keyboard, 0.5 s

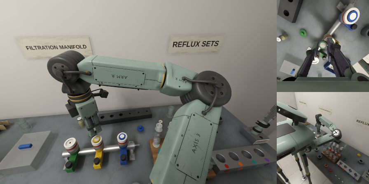R -175 342 266, 1 100 1, 68 0 -73, 23. Base. Camera 1354, 0 55 83, 100 0 0

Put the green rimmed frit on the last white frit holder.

> a75 s31 q2 x5
